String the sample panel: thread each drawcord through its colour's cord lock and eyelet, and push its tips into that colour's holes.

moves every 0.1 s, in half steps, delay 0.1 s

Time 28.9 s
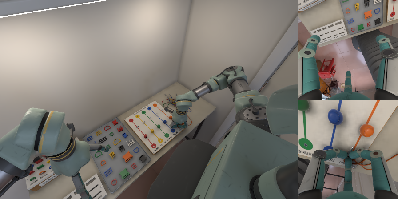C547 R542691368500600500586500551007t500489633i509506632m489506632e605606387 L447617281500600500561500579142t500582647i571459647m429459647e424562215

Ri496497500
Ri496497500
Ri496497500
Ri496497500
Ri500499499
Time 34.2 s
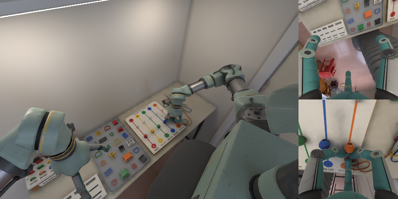C547 R537689378500600501594500534012t500485632i510507632m488507631e601605389 L447617281500600500561500579142t500582647i571459647m429459647e424562215

R520496474500458500500i503501500
R522498486500458500500m499500501
R521500498500462500500
R517504506500472500500i501500500
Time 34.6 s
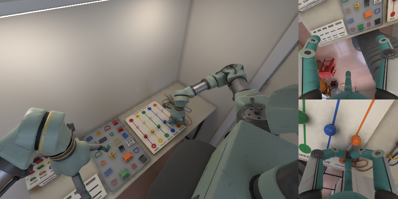C547 R540689374500600501583500556013t500485632i513508632m488507632e604604388 L447617281500600500561500579142t500582647i571459647m429459647e424562215

R509510504500484500500
R499510506m499501500
R492504514
R488498523
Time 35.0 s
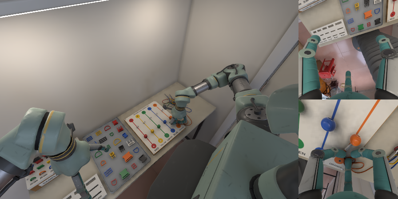C547 R541690376500600500577500564014t500485632i513508632m487507632e605603388 L447617281500600500561500579142t500582647i571459647m429459647e424562215

R487496525500500500500
R487494525
R487494520t500499501
R491490516
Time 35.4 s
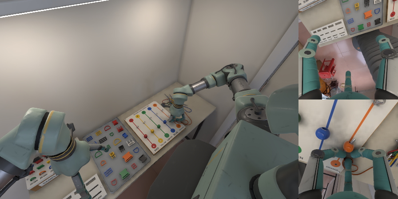C547 R539690381500600500577500564015t500485632i513508632m487508632e604603388 L447617281500600500561500579142t500582647i571459647m429459647e424562215

R498480505
R497470503500498500500
R489462506500494500500
R480468511500492500500
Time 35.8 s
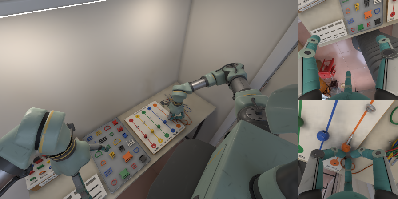C547 R538687382500600500576500565015t500484633i513508632m487508632e603602389 L447617281500600500561500579142t500582647i571459647m429459647e424562215

R474478515502490501500
R477490512500492500500
R488496508500494500500
hold
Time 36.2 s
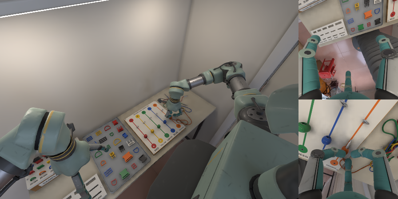C547 R534684385500600500572500569015t500484633i513508632m487508632e601601390 L447617281500600500561500579142t500582647i571459647m429459647e424562215

hold
R502496496
hold
hold
hold
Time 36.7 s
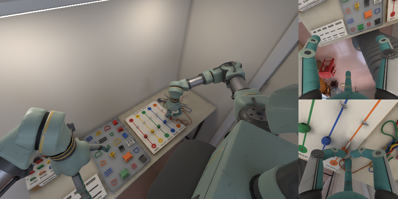C547 R534683385500600500572500569015t500484633i513508632m487508632e600601390 L447617281500600500561500579142t500582647i571459647m429459647e424562215

R489512506500490500500t500499499i501500500m499500500
R481526513500482500500
R481532513500482500500
R488528508500488500500t500499501
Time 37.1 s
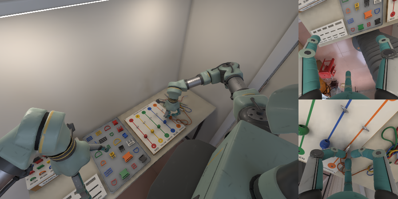C547 R531686387500600500567500574016t500484631i514508632m486508632e598602390 L447617281500600500561500579142t500582647i571459647m429459647e424562215

R495518502
hold
R502498496502500501500
hold
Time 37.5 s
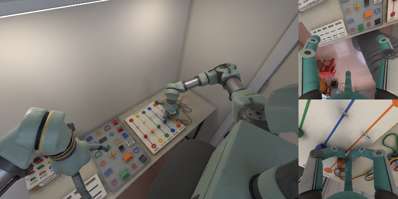C547 R530690388500600500564500576018t500483633i514508632m486509632e596604390 L447617281500600500561500579142t500582647i571459647m429459647e424562215

hold
R499498497t500504500i497499500
Rt500505500i496498500m499500500
Rt500505500i496498500
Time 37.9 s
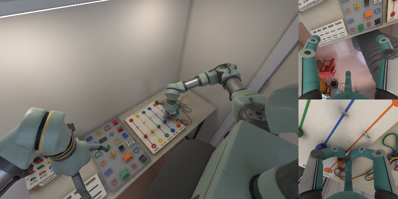C547 R530690388500600500565500576016t500485633i513507632m486509632e596604390 L447617281500600500561500579142t500582647i571459647m429459647e424562215

Rt500499500i496497500
Rt500499499i496497500
Ri496496499
Ri495497499
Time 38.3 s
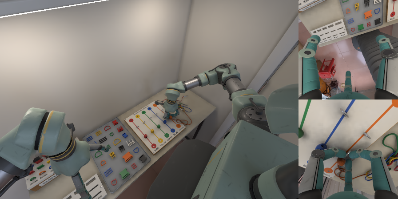C547 R530690388500600500565500576013t500485633i509506633m485510632e596604390 L447617281500600500561500579142t500582647i571459647m429459647e424562215

Ri495497500
Rt500502499i498499498m502498499
Rt500504498i497497496m505496497
Ri498498496
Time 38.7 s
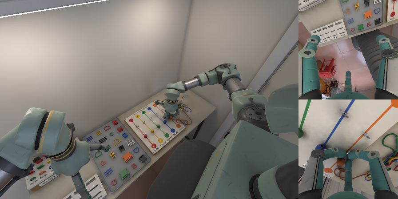C547 R530690388500600500565500576010t500486632i505504633m485509632e596604390 L447617281500600500561500579142t500582647i571459647m429459647e424562215

Rt500504498i497497497
Ri497496497
R490496507500502500500t500504498i496495497m501496499
R481498518500506500500t500504498i496495496m501496499
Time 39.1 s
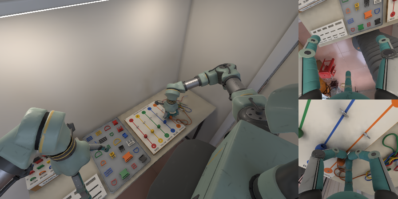C547 R530690388500600500565500576006t500487632i505505632m490508630e596604390 L447617281500600500561500579142t500582647i571459647m429459647e424562215

R472498529500508500500i497495497m500498500
R471498531500510500500t500501500i500496499m500501501
R477500522m499501501
R486504511502506501500i500497499m499501501
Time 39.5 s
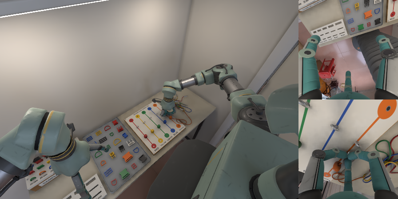C547 R525690393500600500568500573004t500488632i505504632m490506630e592605391 L447617281500600500561500579142t500582647i571459647m429459647e424562215

R494504504
Ri499497498
Rt500502499m501500499
Ri498496497m501499499
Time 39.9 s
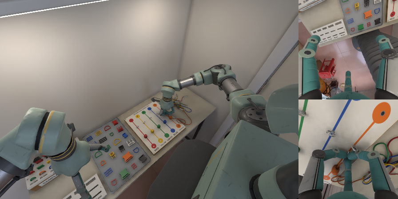C547 R524691394500600500570500572005t500488632i505504632m489506631e590606391 L447617281500600500561500579142t500582647i571459647m429459647e424562215

Rt500503498i498495496m502499498
Ri497495496
Rt500501500i499498499m501500500
Rt500499500i501500500m499500500
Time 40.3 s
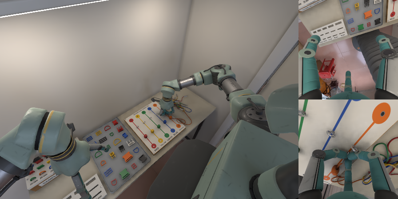C547 R524691394500600500570500572004t500488631i504504632m490506630e590606391 L447617281500600500561500579142t500582647i571459647m429459647e424562215

Rt500498500i502501500m498501500
Rt500496500i504501500m496502500
Rm499501500
Rt500499500m501500500
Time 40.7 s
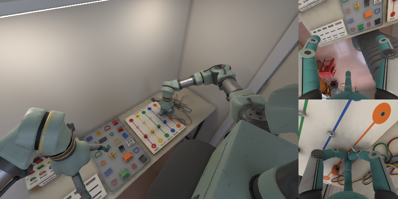C547 R524691394500600500570500572009t500485631i506506631m487507630e590606391 L447617281500600500561500579142t500582647i571459647m429459647e424562215

hold
hold
R504484495
R508464493500502500500i502500501
R519458487500506500500
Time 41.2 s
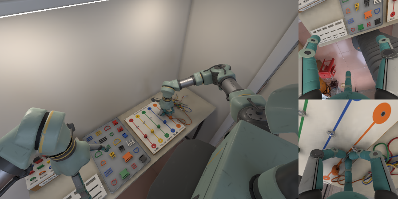C547 R524691394500600500570500572009t500485631i508506632m489507630e590605391 L447617281500600500561500579142t500582647i571459647m429459647e424562215

R532468477500508500500t500500501i505503501m499500502
R532484477500508500500t500499501i505502500m498501502
R520492485m498501502
hold
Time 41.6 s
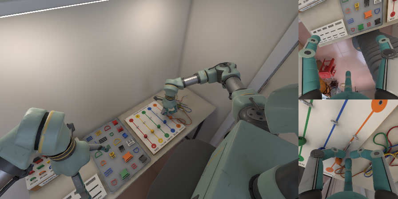C547 R529685391500600500572500569013t500485632i511507632m488507631e596602390 L447617281500600500561500579142t500582647i571459647m429459647e424562215

R501498498
hold
hold
hold
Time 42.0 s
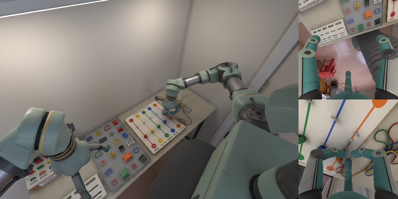C547 R529685391500600500573500568015t500484632i513508632m487508632e596602390 L447617281500600500561500579142t500582647i571459647m429459647e424562215

R492512499500496500500
R484526502500494500500
R484534502500494500500
R493526501500496500500
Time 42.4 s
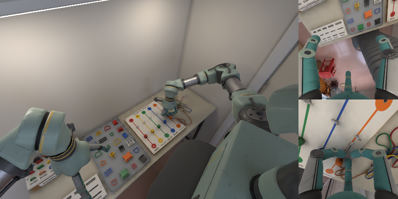C547 R528688391500600500571500570015t500484632i514508632m487508632e595604390 L447617281500600500561500579142t500582647i571459647m429459647e424562215

R499514497
hold
Rm499500501
hold
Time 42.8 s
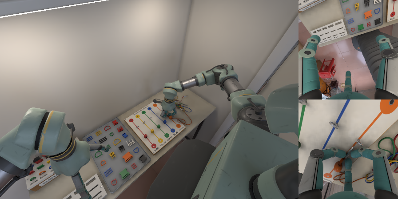C547 R527691391500600500570500571015t500484632i513508632m487508632e593605390 L447617281500600500561500579142t500582647i571459647m429459647e424562215

R501498498
Rt500504501i497498501m503498501
Ri496498501
Rt500505500m504498500
Rt500505500i495497500m504497500
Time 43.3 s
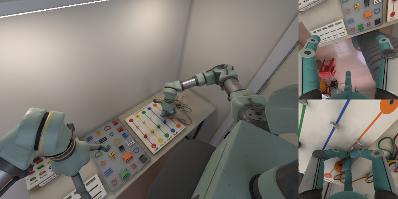C547 R527691391500600500570500571010t500488633i511506633m489506633e593605390 L447617281500600500561500579142t500582647i571459647m429459647e424562215

Rt500500499i495497500m505497500
Rt500499500m500500499
Ri495496499m500500499
Ri495496499
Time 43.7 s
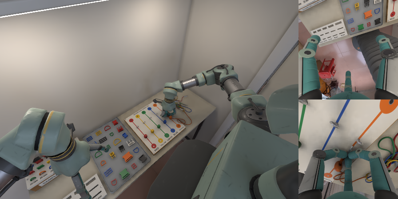C547 R527691391500600500570500571005t500487633i507505633m491505633e593605390 L447617281500600500561500579142t500582647i571459647m429459647e424562215

hold
Ri495496499
Rt500501499i499498499
Rt500503498i497497497m503498498
Rt500505497i496496495m505497496
Rm505497497
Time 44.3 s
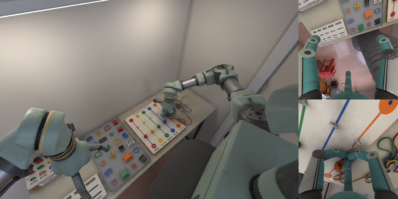C547 R527691391500600500570500571004t500487633i504504633m490506633e593605390 L447617281500600500561500579142t500582647i571459647m429459647e424562215

Rt500504498
R502496496
R502494496
R501488498
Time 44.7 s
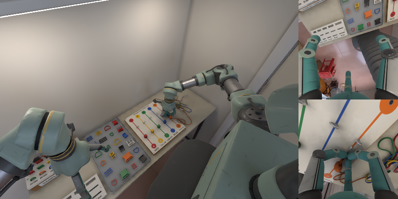C547 R527691391500600500570500571003t500488632i504504633m491505632e593605390 L447617281500600500561500579142t500582647i571459647m429459647e424562215

R500484500500502500500
R498484499500514500500
R499488497500524500500
R499492497500522500500
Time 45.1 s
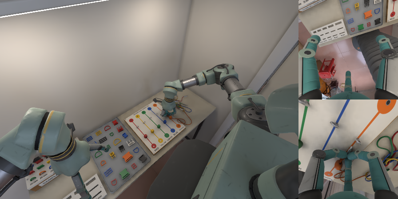C547 R527689391500600500572500569003t500488632i504504633m491505632e593605390 L447617281500600500561500579142t500582647i571459647m429459647e424562215

R500494496500512500500
R501496498
hold
R501498498
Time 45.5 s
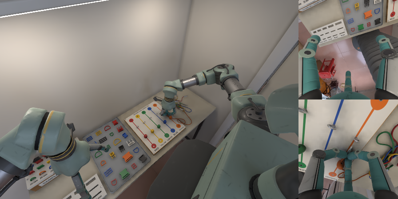C547 R527689391500600500579500562003t500488632i504504633m491505632e593605390 L447617281500600500561500579142t500582647i571459647m429459647e424562215

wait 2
R496498498501508498500
R493500501501516498500
R489500506500516500500
R489498510
